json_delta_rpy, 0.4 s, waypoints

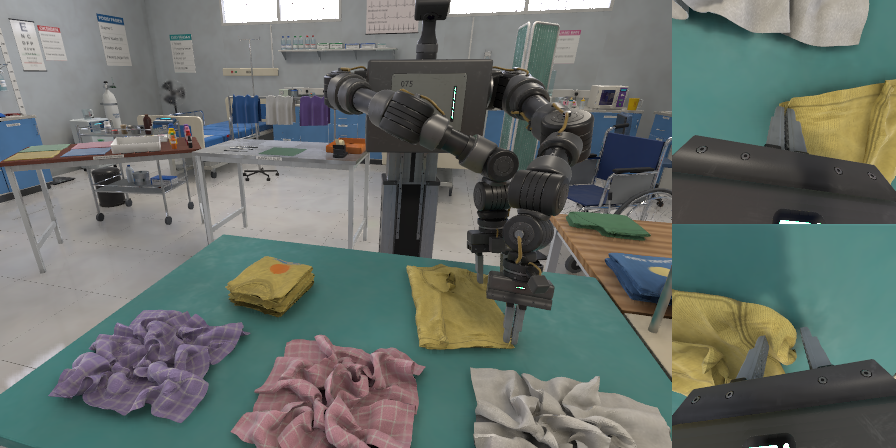R 464 141 800, 17 7 -98, -1 100 7, 46. L 688 108 796, 23 -8 -97, -31 -95 0, 2. Base. Camera 1311 -198 1277, -93 -6 -37, -6 100 0

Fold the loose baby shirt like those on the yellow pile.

{"right": {"position": {"x": 0.9, "y": -0.9, "z": -2.0}, "rotation": {"roll": -0.5, "pitch": 0.0, "yaw": 0.0}, "grip": 0.29}, "left": {"position": {"x": -0.6, "y": 1.1, "z": -4.2}, "rotation": {"roll": 0.1, "pitch": 0.1, "yaw": -0.1}, "grip": 0.00}}
